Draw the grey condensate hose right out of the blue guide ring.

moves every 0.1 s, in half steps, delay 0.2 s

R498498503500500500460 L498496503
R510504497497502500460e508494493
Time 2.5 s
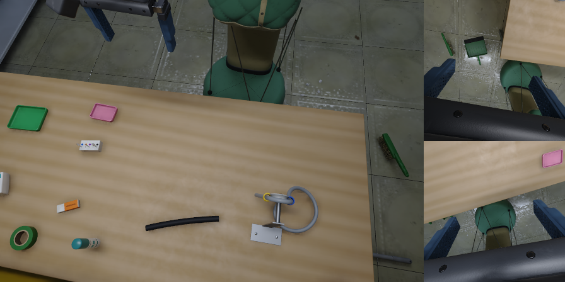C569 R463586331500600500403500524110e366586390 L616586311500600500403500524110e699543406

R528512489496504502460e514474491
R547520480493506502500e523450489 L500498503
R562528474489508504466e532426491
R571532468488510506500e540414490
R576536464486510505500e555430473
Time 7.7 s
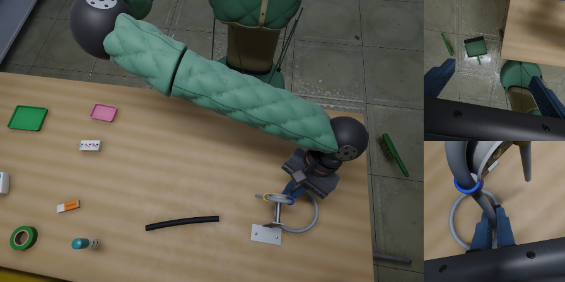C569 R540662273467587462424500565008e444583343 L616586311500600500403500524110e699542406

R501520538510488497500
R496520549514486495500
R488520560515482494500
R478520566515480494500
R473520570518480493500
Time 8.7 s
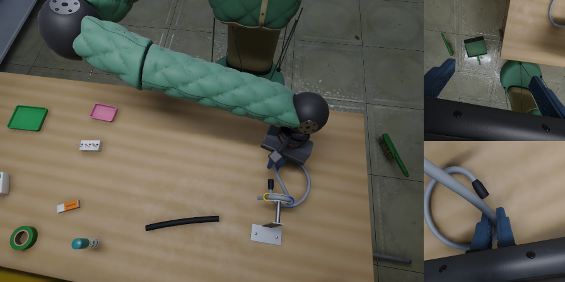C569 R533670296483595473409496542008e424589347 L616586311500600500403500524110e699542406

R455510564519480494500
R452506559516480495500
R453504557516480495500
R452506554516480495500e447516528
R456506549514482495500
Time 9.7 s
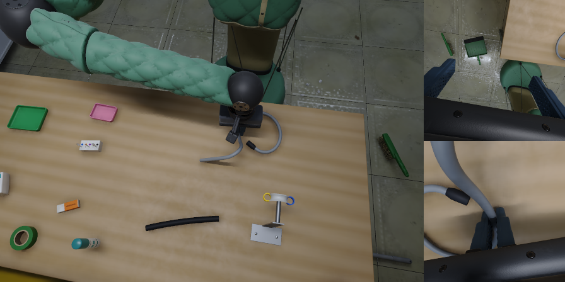C569 R510674325499600498400500507008e392596363 L616586311500600500403500524110e699543406

R499498502
hold
R498496503500500500540
R499496502500500500540
R499496502498500499540
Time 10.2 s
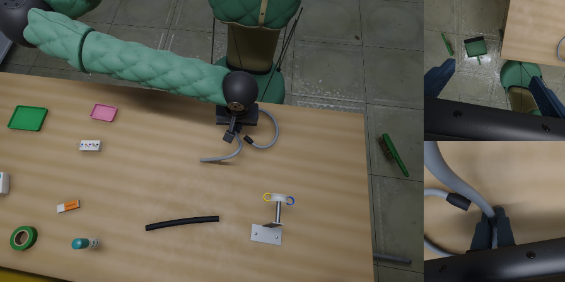C569 R509675326500600500400500505008e390597364 L616586311500600500403500524110e699543406

R499498502498500499540
R499498502500500500540
R499498502500500500540
R500498503500500500540
R500498503500500500521
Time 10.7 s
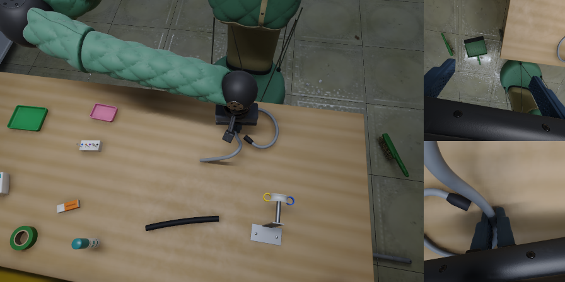C569 R509675326500600500400500504012e390597364 L616586311500600500403500524110e699543406

R499496502
hold
R498492503
R498470503
R496444502
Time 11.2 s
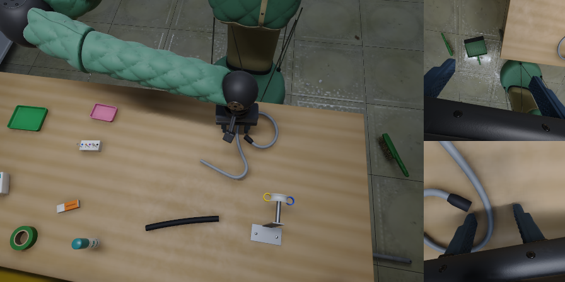C569 R509675326500600500400500504054e390597364 L616586311500600500403500524110e699543406

R492418504e498456509
R488402506
R481392509
R473400510
R471420509
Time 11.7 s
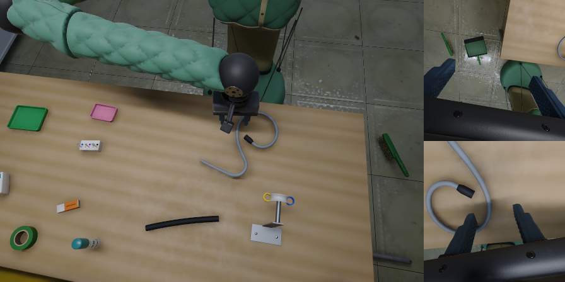C569 R508661326500600500400500505054e388587367 L616586311500600500403500524110e699543406

R477446508e488476516
R486472505
hold
hold
hold
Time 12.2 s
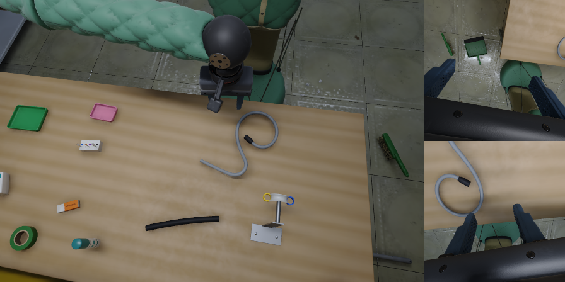C569 R501640328500600500400500504054e384579373 L616586311500600500403500524110e699543406

hold
hold
hold
hold
hold
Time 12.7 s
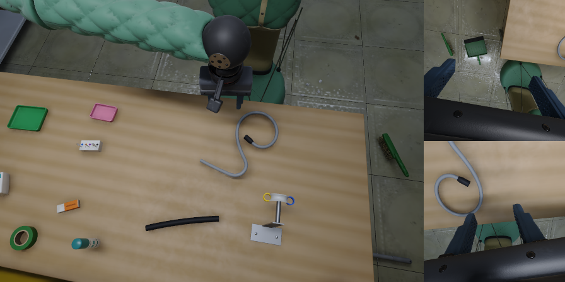C569 R501640328500600500400500504054e384579373 L616586311500600500403500524110e699543406

hold
hold
hold
hold
hold
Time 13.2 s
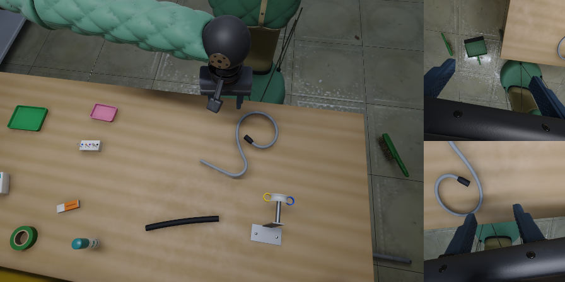C569 R501640328500600500400500504054e384579373 L616586311500600500403500524110e699543406

done
